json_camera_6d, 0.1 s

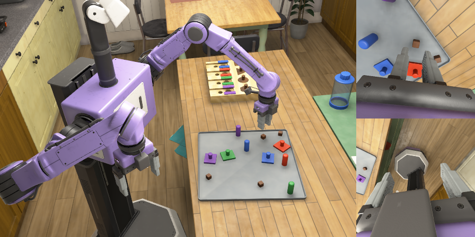R -105 167 999, 8 78 62, -77 44 -46, 94. L 360 22 1534, 7 78 62, 79 -42 44, 29. Base. Camera 1082, -8 -78 -62
{"right": {"position": [-0.105, 0.167, 0.999], "rotation": [0.633, 0.443, -0.635, -0.771, 0.442, -0.459], "gripper": 0.094}, "left": {"position": [0.360, 0.022, 1.534], "rotation": [-0.604, -0.463, 0.649, 0.794, -0.422, 0.438], "gripper": 0.029}, "base": [0.000, 0.000, 0.000]}

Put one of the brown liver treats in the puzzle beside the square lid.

{"right": {"position": [-0.105, 0.167, 0.999], "rotation": [0.633, 0.443, -0.635, -0.771, 0.442, -0.459], "gripper": 0.094}, "left": {"position": [0.362, 0.037, 1.546], "rotation": [-0.596, -0.459, 0.659, 0.799, -0.423, 0.428], "gripper": 0.029}, "base": [0.000, 0.000, 0.000]}
